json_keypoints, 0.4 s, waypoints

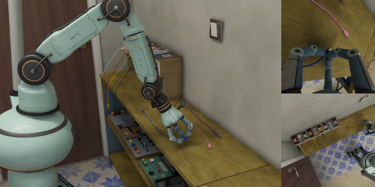R 481 -248 787, 40 -35 -84, -25 -93 27, 9, tips 0 -16 133, 4 3 131, -14 8 133. Base. Camera -148 -1227 1460, 38 85 -37, 90 -43 -5
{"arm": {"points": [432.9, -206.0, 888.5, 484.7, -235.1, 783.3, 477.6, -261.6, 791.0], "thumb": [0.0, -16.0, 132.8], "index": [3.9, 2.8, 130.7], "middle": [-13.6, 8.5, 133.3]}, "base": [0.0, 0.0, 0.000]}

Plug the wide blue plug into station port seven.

{"arm": {"points": [435.2, -249.3, 888.6, 492.5, -269.5, 784.7, 492.1, -288.7, 790.1], "thumb": [0.0, -12.9, 130.9], "index": [3.6, 2.5, 130.4], "middle": [-10.6, 5.5, 130.3]}, "base": [0.0, 0.1, 0.000]}
